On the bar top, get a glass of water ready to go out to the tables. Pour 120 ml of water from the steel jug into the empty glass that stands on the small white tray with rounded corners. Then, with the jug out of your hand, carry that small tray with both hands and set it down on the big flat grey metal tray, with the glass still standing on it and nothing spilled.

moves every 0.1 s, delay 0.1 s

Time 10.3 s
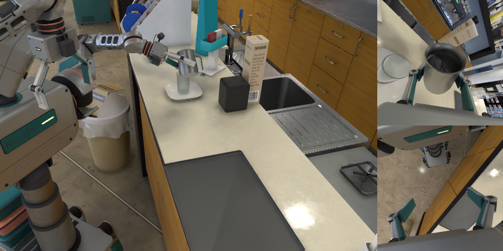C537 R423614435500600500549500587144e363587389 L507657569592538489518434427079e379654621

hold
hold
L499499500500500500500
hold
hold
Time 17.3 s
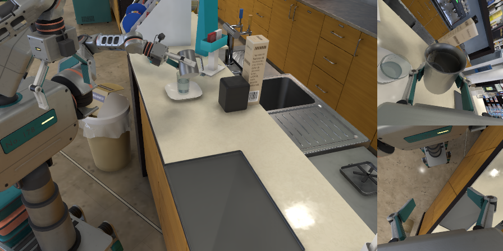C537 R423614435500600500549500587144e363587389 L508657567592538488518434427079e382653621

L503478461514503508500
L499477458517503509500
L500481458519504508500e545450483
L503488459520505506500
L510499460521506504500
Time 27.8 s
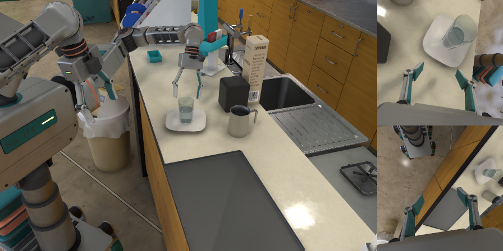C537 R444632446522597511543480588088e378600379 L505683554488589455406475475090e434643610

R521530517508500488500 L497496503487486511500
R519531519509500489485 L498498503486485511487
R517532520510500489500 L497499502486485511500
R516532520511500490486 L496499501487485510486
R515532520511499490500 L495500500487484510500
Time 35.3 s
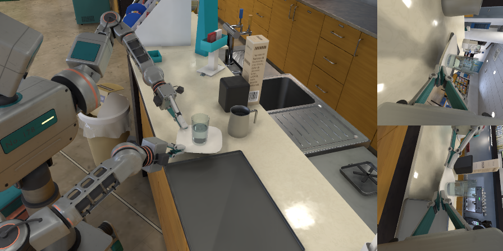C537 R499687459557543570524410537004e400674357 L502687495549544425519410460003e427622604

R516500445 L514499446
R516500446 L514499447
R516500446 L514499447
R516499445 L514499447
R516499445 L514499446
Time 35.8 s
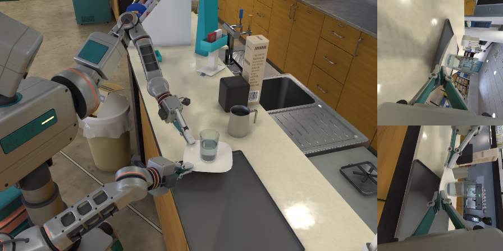C537 R506687435557543570524410537004e395676351 L509687471549544425519410460003e448619587

R516499445 L513499446
R515500445 L513499446
R515500446 L513499447
R515501448 L513501449
R514505453 L511505454
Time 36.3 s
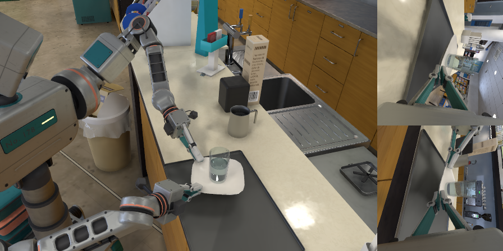C537 R512687411557543570524410537004e394676349 L515687447549544425519410460003e462616564

R512510460 L509510461
R509515471500502500500 L506514472499501501500
R506517480500502501500 L504516481499501502500
R504514489 L502514490
R503510494500501501500 L500510495
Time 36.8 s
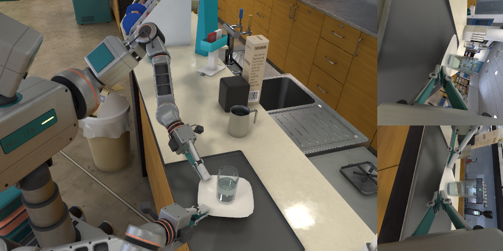C537 R516692397557544569525410537004e395676351 L519693433549544425520410460003e469620552

R502505497 L499505498499501501500
R501502499 L498502500
hold
hold
R500500500501501500510 L498501501500501501510
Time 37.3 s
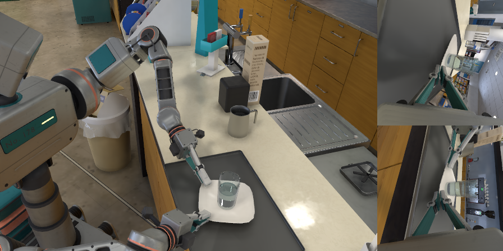C537 R517694396557545569526411537003e396677352 L519694432548544424520410461003e470621551

R500500500501501500509 L498500501500501501509
L499500501
hold
R499500500 L499500502
R497497497 L498497504
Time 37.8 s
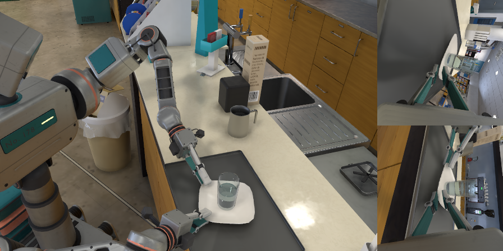C537 R517694396557544569526410536014e395677351 L519694432547545424521411460014e470621552

R493492492 L494492510
R488486485 L490487516e487487514
R484479480500500500519 L486480521500500500519e480481520
R480472477 L483472525
R480469477500500500538 L483469525500500500538
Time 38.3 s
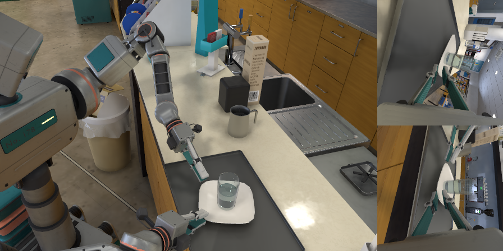C537 R512689390557544569526410536015e391675345 L515689438547544424521410461015e464615559

R482470479 L485470523
R486476483500500500540 L488476518500500500522
R491484488500499500540 L493484513
R495491493500499500540 L496491508
R498496497
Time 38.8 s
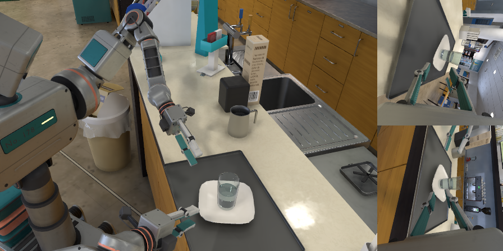C537 R505678383558544569526410536056e386670340 L510678447547544424521410461060e454608567

hold
hold
hold
hold
hold
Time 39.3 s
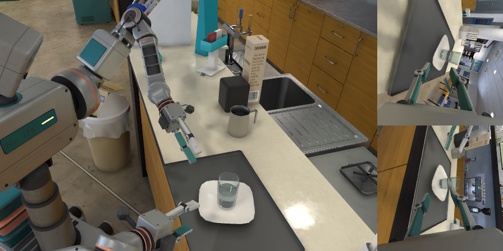C537 R505677382557544569526410536060e386670340 L510678447547544424521410461060e453608567

hold
hold
R500501500
hold
hold
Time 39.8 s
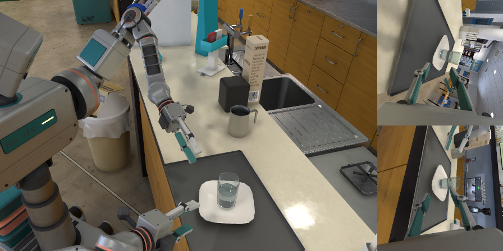C537 R505677382557544569526410536060e386670340 L510678447547544424521410461060e453608567

hold
hold
hold
hold
hold
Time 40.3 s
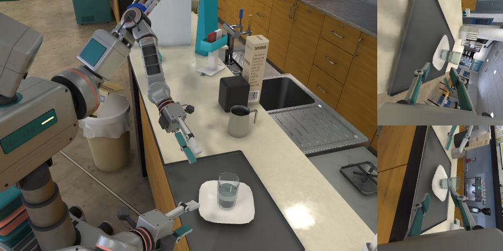C537 R505678382557544569526410536060e386670340 L510678447547544424521410461060e453608567

hold
hold
hold
hold
hold
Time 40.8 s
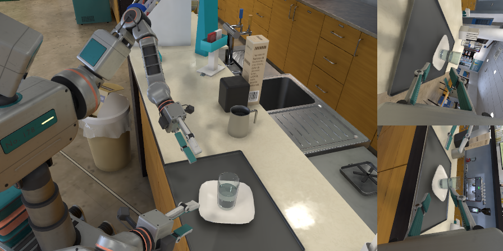C537 R505678382557544569526410536060e386670340 L510678447547544424521410461060e453608567

hold
hold
hold
hold
hold
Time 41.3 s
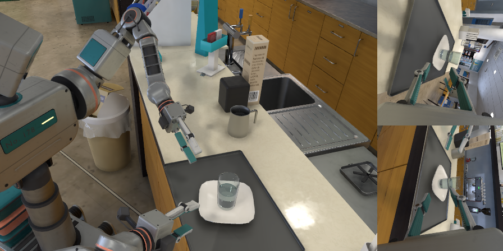C537 R505678382557544569526410536060e386670340 L510678447547544424521410461060e453608567

done
